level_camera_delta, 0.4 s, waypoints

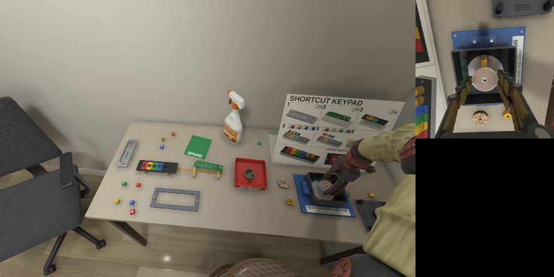R 555 801 386, 1 100 1, -11 1 -99, 59. Base. Camera 878, 0 77 64, 100 0 0

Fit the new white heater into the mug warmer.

R501509500500499500494 B500500500
